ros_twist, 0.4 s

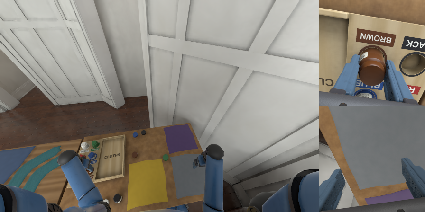R 336 -286 116, 0 0 -100, 0 100 0, 94. L 353 472 65, 0 0 -100, -13 99 0, 41. Base. Camera 132 -3 875, 71 -3 -71, -4 -100 0

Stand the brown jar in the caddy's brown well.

right_twist: {linear: {x: 0.000, y: 0.000, z: 0.000}, angular: {x: 0.00, y: 0.00, z: 0.00}}
right_gripper: {position: 0.094}
left_twist: {linear: {x: -0.001, y: 0.002, z: -0.023}, angular: {x: 0.00, y: 0.00, z: 0.00}}
left_gripper: {position: 0.035}
cmd_vel: {linear: {x: 0.000, y: 0.000}, angular: {z: 0.000}}
